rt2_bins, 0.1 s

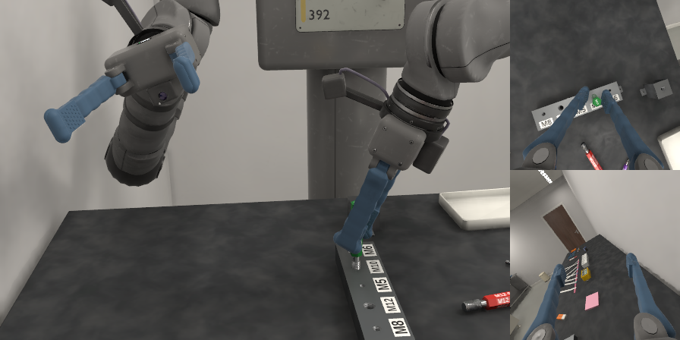R 637 -241 271, 100 0 -7, -2 -94 -34, 124. L 517 -12 74, -14 -36 -92, -93 37 0, 25. Camera 1231 -57 421, -93 -9 -35, -8 100 -4

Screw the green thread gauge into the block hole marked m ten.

0 128 128 128 128 128 128 0 128 128 128 127 128 160 203
